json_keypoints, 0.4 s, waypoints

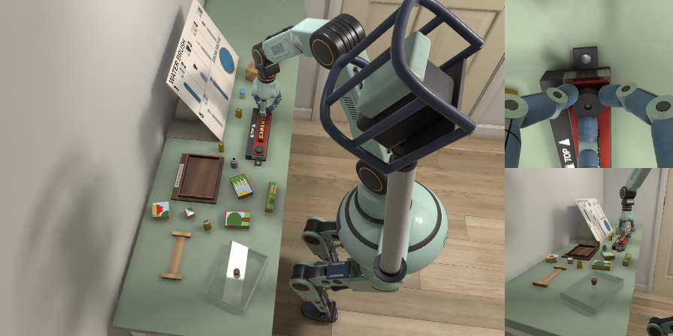R 373 -248 45, 0 0 -100, -91 41 0, 22, tips 0 -19 147, 16 10 146, -17 9 147. Base. Camera 90 792 1243, 17 -54 -82, -95 -30 0
{"arm": {"points": [373.0, -248.1, 164.7, 392.7, -256.1, 44.8, 354.2, -239.1, 44.7], "thumb": [0.0, -19.1, 146.6], "index": [15.6, 9.6, 146.2], "middle": [-17.5, 8.9, 146.9]}, "base": [0.0, 0.0, 0.000]}

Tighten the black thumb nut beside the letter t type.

{"arm": {"points": [373.7, -247.6, 169.1, 397.5, -238.8, 49.1, 349.9, -255.1, 49.0], "thumb": [0.0, -22.7, 146.7], "index": [19.0, 11.3, 146.3], "middle": [-20.5, 11.1, 147.1]}}
